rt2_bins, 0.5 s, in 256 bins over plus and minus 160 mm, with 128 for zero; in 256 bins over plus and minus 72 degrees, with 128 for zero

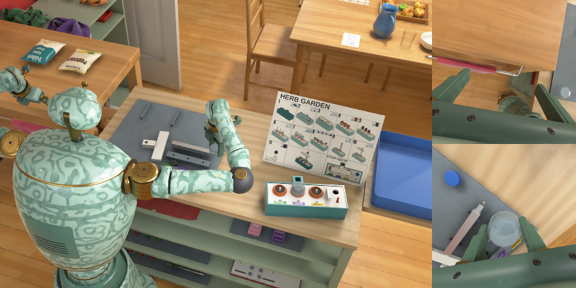R 451 -382 118, 1 1 -100, -62 -78 -2, 51. L 362 332 227, 44 -1 -90, 0 -100 1, 110. Base. Camera -713 -732 1391, 67 20 -72, 31 -95 2

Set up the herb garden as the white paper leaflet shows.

0 100 37 137 129 128 123 161 128 128 128 128 128 128 0 128 128 128
